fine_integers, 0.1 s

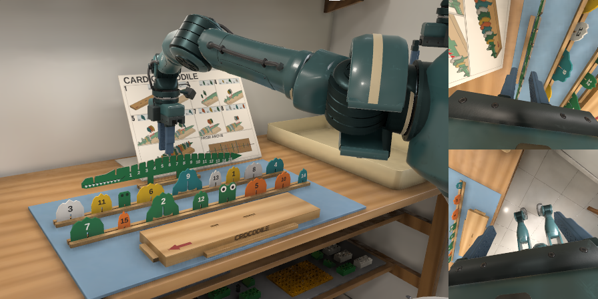R 415 39 330, 0 0 -100, 0 -100 0, 110. L 411 666 108, 0 -1 -100, -65 -76 0, 24. Base. Camera -638 272 469, 93 21 -31, 24 -97 4
41480,3875,32951,-31410,12,-9,11000,41149,66568,10767,29393,-10928,54,2356,0,0,0

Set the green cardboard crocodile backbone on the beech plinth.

41483,3872,32943,-31410,12,-2,11000,41105,66458,10464,29382,-10988,60,2356,3,-4,-1
